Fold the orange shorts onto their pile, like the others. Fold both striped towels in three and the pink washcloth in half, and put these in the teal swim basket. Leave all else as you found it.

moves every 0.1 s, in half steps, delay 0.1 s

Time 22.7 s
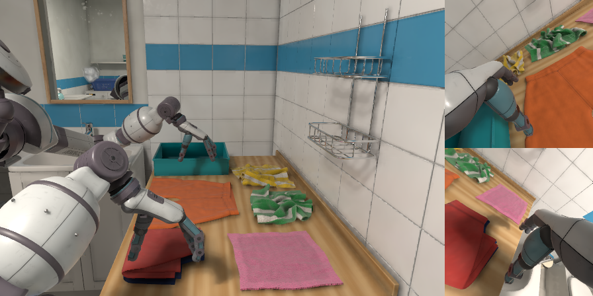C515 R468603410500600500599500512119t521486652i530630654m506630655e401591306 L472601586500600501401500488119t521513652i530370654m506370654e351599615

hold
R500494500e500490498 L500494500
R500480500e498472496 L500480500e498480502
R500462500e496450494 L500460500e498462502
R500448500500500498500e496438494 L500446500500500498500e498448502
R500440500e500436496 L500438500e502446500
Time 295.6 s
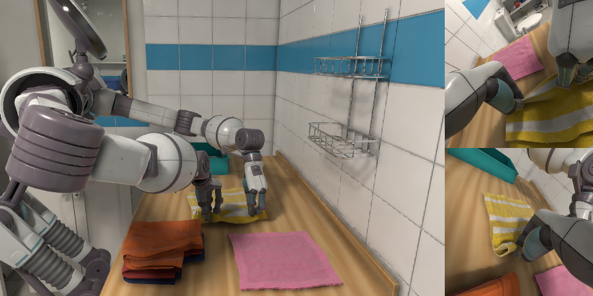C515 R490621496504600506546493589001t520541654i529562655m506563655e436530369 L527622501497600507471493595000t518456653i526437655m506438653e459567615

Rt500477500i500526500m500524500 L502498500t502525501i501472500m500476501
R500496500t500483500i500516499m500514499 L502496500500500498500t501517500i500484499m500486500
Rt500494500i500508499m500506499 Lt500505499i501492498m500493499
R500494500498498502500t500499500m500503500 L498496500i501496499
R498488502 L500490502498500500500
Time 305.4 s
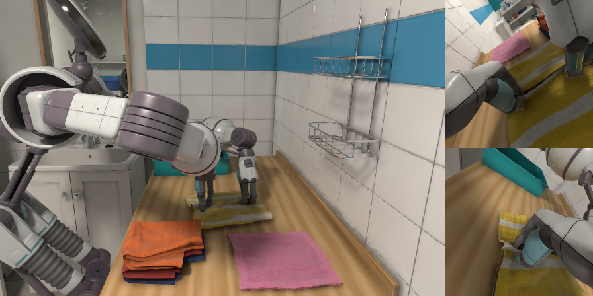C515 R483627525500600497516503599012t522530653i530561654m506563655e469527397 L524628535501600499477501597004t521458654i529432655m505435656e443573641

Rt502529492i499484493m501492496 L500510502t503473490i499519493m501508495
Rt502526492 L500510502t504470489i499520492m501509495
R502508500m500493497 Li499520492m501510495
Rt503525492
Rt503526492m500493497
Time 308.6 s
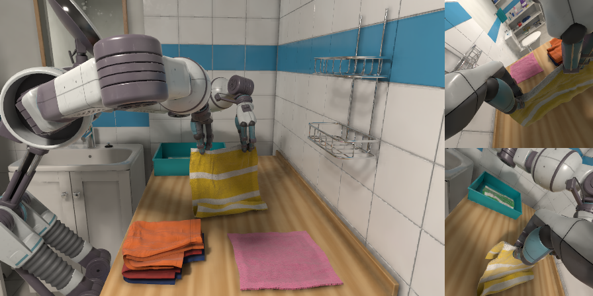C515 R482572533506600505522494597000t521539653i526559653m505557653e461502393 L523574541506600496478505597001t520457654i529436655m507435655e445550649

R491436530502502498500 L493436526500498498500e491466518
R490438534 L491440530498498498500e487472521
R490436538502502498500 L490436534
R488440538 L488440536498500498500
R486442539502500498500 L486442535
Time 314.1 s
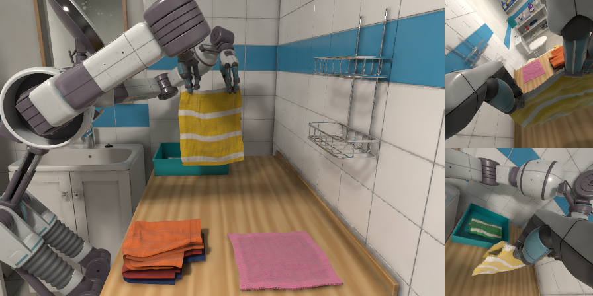C515 R468523577512599509526489596000t521539653i526559653m505557653e476477433 L509525582512599494472509596001t520457654i529436655m507435655e424528672

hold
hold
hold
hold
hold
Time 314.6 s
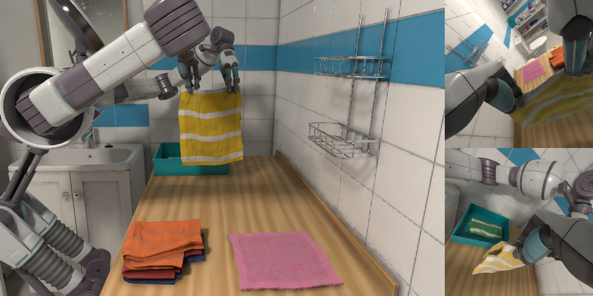C515 R468523577512599509526489596000t521539653i526559653m505557653e476477433 L509525582512599494472509596001t520457654i529436655m507435655e424528672

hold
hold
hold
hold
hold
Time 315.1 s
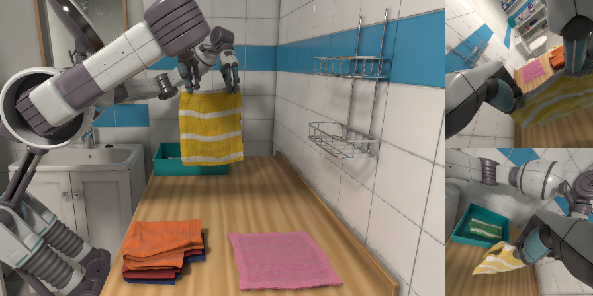C515 R468523577512599509526489596000t521539653i526559653m505557653e476477433 L509525582512599494472509596001t520457654i529436655m507435655e424528672

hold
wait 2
R496496508 L496498508500498500500
R493494516 L493496518
R489492526 L489492526
R489492530 L489492530
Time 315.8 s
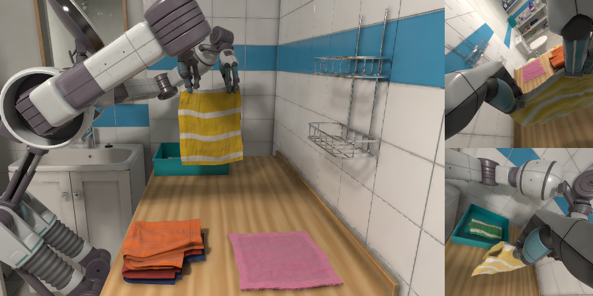C515 R467522578512599509526488596000t521539653i526559653m505557653e476476435 L508524583512599495471508595001t520457654i529436655m507435655e423528672

R487490531 L487492529502500502500
R487490531e498478534 L487492531
R484490533 L486492533
R484490537 L484492537502498502500
R482492541500500502500 L482492539e473490517
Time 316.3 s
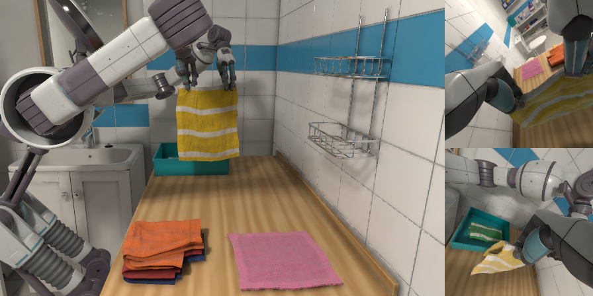C515 R464520586512599508527489596000t521539653i526559653m505557653e477472443 L505522591511599495471507596001t520457654i529436655m507435655e419528675

R484492543 L482490541504498502500
R484490545 L482492545
R482490545 L482492545502500502500
R480490547502500500500e496482550 L482492549502500502500
R480492551e494482552 L482492549
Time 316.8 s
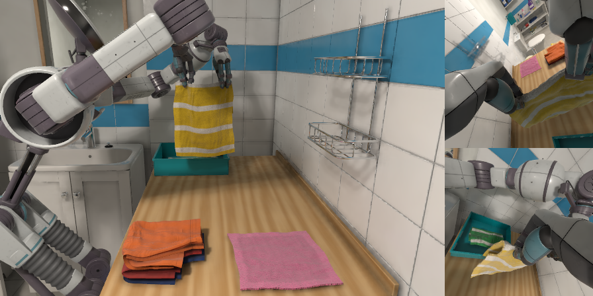C515 R460518597511599508527489596000t521539653i526559653m505557653e477469455 L501521602509600497470505595001t520457654i529436655m507435655e412527679

R480494553e494482554 L482494551504498502500
R480494553 L480494553
R480494555502500502500 L480496553504498502500
R482498555 L480498555
R481500557 L482500555502500504500e467494515
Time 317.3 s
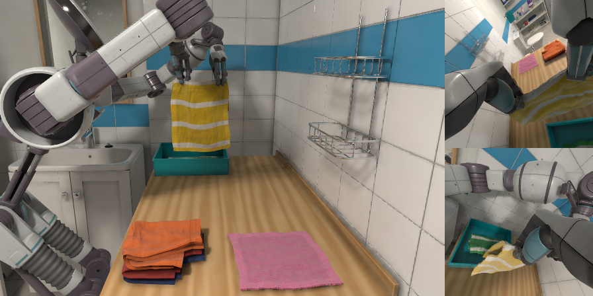C515 R455516610510599509527489596000t521539653i526559653m505557653e476465469 L496519615508600500469503595001t520457654i529436655m507435655e405527683

R479500559 L481500557502500504500
R477500561 L481500561504500502500
R477502561502500500500e487494561 L479502561
R479502563e485494561 L479502563504498502500
R479502563e485494561 L479504563
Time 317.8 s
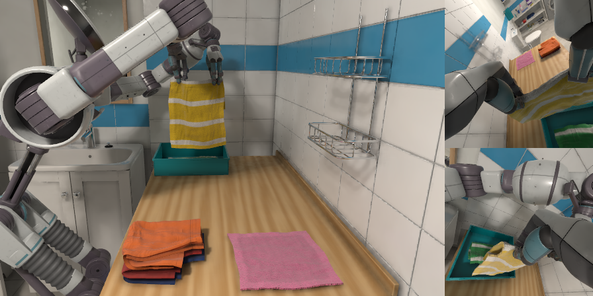C515 R450516625509599509527489596000t521539653i526559653m505557653e475463485 L491519630506600502469500595001t520457654i529436655m507435655e398526687

R481504563502500500500e485496563 L479502563
R481504563 L481504563502500502500
R481506563 L481506563504498502500
R481506563502500500500 L483506559
R481508559504500500500 L483508557
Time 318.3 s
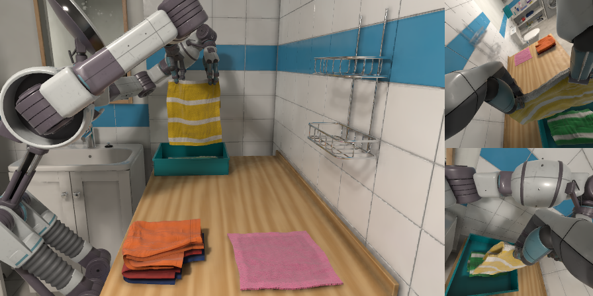C515 R445517641509599510527488596000t521539653i526559653m505557653e471462501 L486520646505600504468498595001t520457654i529436655m507435655e390527689

R481508557 L484508555504500502500t504469489e476498507
R484506553 L484506553e476492507
R486506551e480502549 L486506549504500502500i500519492
R488508548 L488508548m500511495
R488508546 L490508544504498500500i498520491
